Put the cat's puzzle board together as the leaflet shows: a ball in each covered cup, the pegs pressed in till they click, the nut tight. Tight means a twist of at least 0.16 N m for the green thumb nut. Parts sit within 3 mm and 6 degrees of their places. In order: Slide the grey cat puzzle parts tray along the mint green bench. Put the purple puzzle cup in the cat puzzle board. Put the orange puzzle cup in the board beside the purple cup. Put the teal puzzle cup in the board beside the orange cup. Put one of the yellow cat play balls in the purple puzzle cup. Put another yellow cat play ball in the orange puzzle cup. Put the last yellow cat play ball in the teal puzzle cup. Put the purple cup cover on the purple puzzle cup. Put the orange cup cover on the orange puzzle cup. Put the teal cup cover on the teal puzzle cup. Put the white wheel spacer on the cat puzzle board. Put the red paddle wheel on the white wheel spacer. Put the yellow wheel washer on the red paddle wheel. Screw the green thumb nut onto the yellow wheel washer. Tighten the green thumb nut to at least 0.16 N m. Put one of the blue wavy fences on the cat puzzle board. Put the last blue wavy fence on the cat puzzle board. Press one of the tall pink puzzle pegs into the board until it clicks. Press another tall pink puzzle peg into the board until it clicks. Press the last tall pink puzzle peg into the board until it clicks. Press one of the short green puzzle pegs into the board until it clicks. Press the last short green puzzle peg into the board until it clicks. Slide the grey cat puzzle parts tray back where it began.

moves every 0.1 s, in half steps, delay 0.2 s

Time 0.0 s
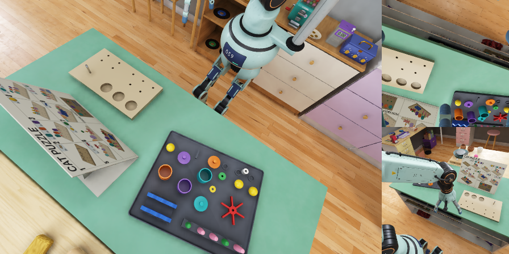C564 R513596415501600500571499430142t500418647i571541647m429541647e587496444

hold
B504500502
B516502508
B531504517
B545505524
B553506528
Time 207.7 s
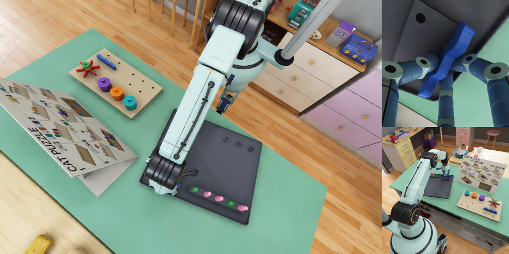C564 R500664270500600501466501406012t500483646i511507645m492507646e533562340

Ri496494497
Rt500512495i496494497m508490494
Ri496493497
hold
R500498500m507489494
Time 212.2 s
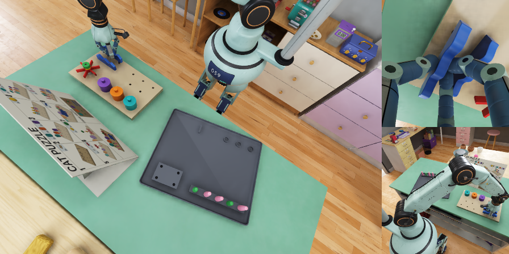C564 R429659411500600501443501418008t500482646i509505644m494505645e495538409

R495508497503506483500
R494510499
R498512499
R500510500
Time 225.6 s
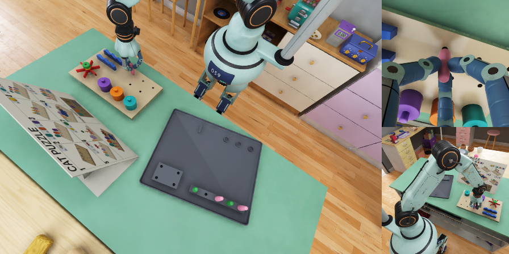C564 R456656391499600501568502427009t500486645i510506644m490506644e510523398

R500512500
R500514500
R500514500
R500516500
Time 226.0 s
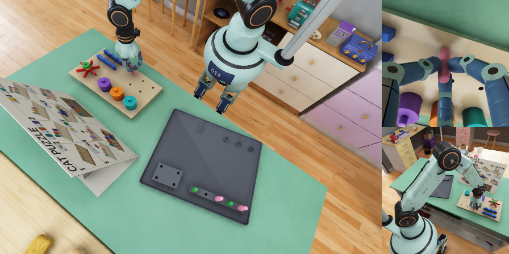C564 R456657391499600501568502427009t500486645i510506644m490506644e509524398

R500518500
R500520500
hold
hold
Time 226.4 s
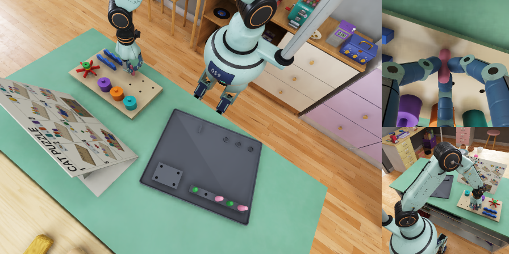C564 R456659391499600501568502427009t500486645i510506644m490506644e508525398

R501506498
R501500498t500513494i484491490m516491490
Rt500504498i494497497m506497497
Rt500499500i501500500m499500500
Rt500497500i503501500m497502500
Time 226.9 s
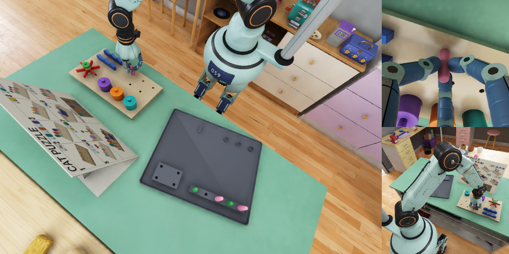C564 R456659391499600501568502427009t500486645i510506644m490506644e508525398

R498502499t500496500i504502500m496502500
Ri503502500m497502500
R500500500
Rt500499500i503502501m497502501
Rt500498501i504503502m496503502
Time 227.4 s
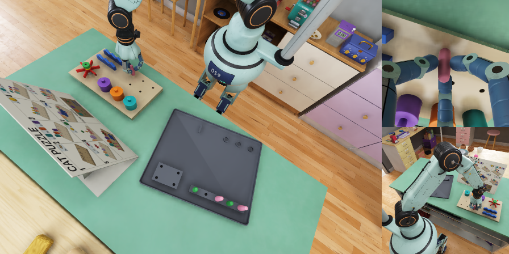C564 R456659391499600501568502427016t500482645i513507644m487507644e508525398

Rt500497501i505503502m496503502
Rt500497501m496502501
hold
hold
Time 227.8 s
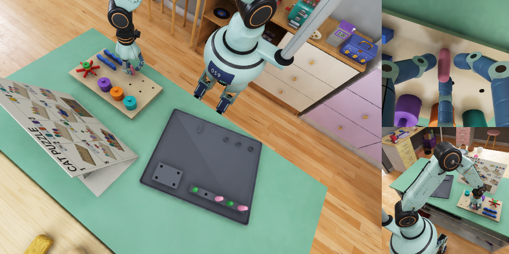C564 R456659391499600501568502427026t500479646i518510646m482511646e508525398

R500486500i501501500
R500472500t500499500
R502458497
R508450491t500503500i497498500m503499500
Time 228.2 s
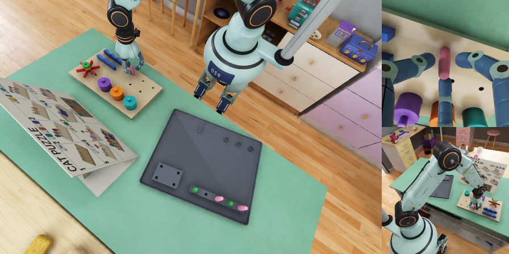C564 R456657391499600501568502427029t500477646i520511646m480511646e508524398

R520460470t500505499i493496498m506497498
R535474446500502500500t500503500i498499500m502499500
R550482425500504500500t500506498i492495496m508496497
R558486413500504500500t500499501i501501501m498501501
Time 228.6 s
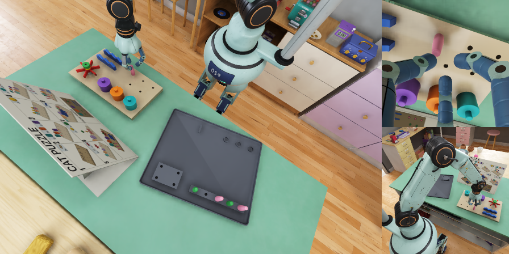C564 R459648387499600501568502427022t500480646i516509646m483510645e515519398

R561490411499504497500t500505498i493496497m506497497
R561492408499504497500t500497501i504502502m496502502
R560494410498504499500t500498501
R560496410498506499500
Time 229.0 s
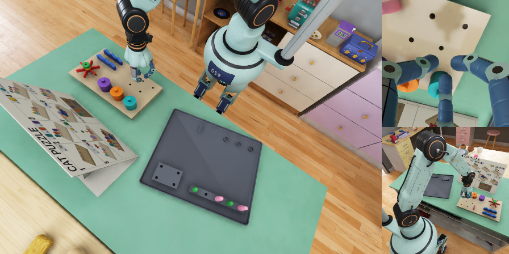C564 R470645371499600502566502425018t500482646i514508645m485509645e523515391

R562496409498506499500m498501501
R562496409498506499500
R560496410497506498500
R560498410497506498500
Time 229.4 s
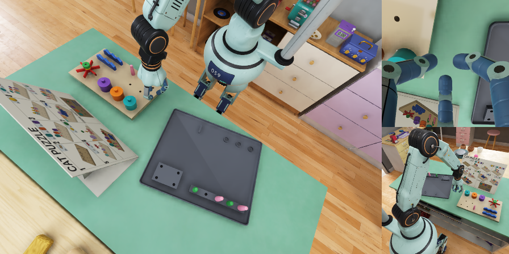C564 R485644349499600502562502422023t500480646i517510646m483510646e530514383

R561500411498506499500
R562500409499506497500
R561500408499506497500
R561498408498506499500
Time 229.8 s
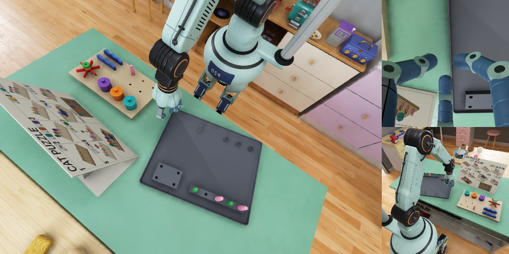C564 R499643329499600502558502419024t500480647i517510646m483510646e536515375

R561500411497506498500
R561500411497506498500
R560502410498506499500
R561502408498506499500
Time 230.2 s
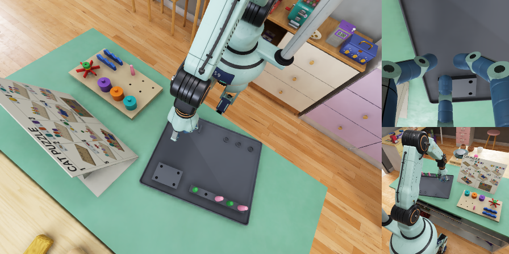C564 R513643309500600501555501416024t500480647i517510646m483510646e541519366

R561502408498506499500
R560502410498506499500
R561504411498504499500
R561506411498504499500
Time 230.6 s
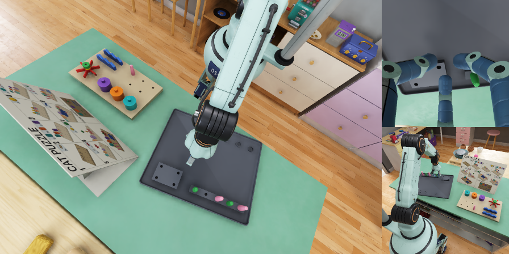C564 R526644289500600501551501414024t500480647i517510646m483510646e546526356

R560506410498504499500
R559506412498504499500
R555510417498504499500
R549514427
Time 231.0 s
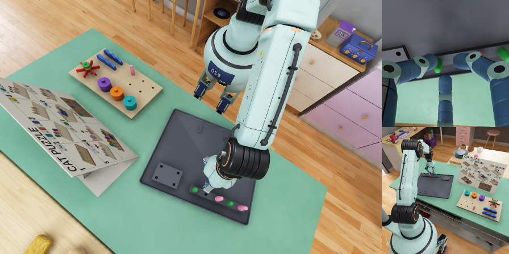C564 R538644272500600501548501412024t500480647i517510646m483510646e552536345

R533516450498502499500
R517518473
R506512490
R502504497
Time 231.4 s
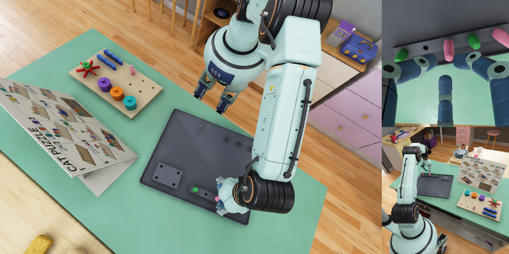C564 R549648257500600501546501411024t500480647i517510646m483510646e558550336

hold
hold
R500510500
R500524500
R500536500
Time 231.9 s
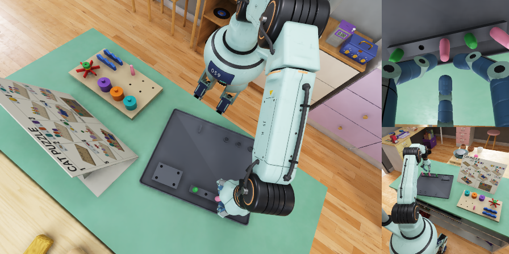C564 R550649256501600500546500411024t500480647i517510646m483510646e558551335

R500542500
R500536500t500505498i493496497m507496497
R500524500t500502500i498499500m502499500
R500514500t500507497i491495496m509495496
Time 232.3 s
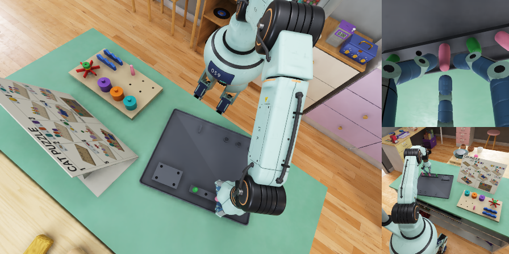C564 R550656256501600501546500411024t500480647i517510646m483510646e558555334

Rt500498501i502501501m498501501
Rt500505498i493496497m507496497
Rt500508497i491495496m509495496
Rt500515492i482490489m517490489
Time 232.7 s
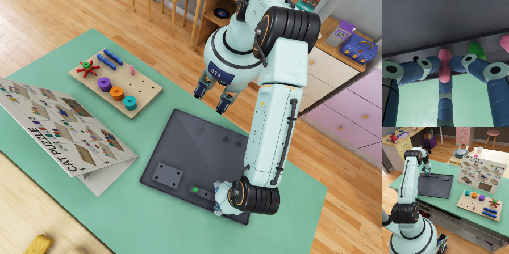C564 R550659256501600500546500411013t500484645i512507644m488507644e558557333

Rt500517491i479488486m520488486
Ri480488485m520488485
Rt500516491m520488486
hold
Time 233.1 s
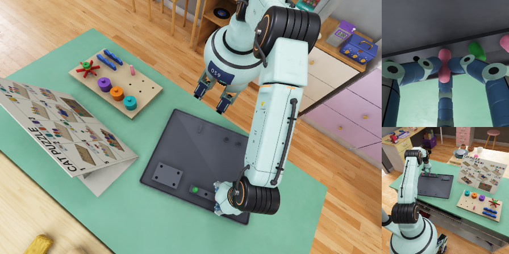C564 R550659256501600500546500411009t500486645i510506644m489506644e558557333

Ri481489486
R500498500
R500490500
R499482502
R494474510
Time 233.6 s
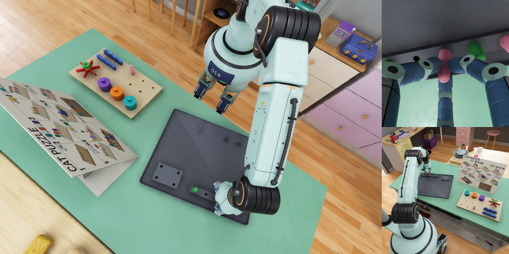C564 R550659256501600500546500411009t500486645i510506644m490506644e558557333

R486472522
R471474543
R459480567502500501500
R450482582
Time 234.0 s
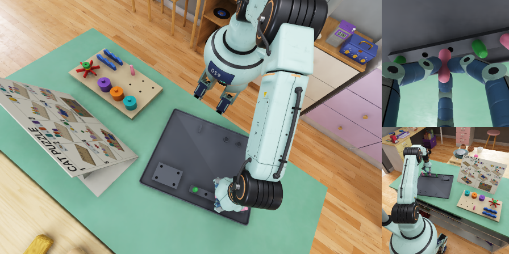C564 R548653259501600500546500411009t500486645i510506644m490506644e557552335

R447486587
R443490589
R442492591
R443494589
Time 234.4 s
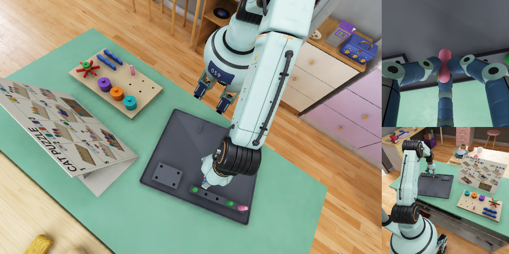C564 R536650277500600500546500411009t500486645i510506644m490506644e552537345

R443494589502502501500
R443496589
R444496592
R442498591
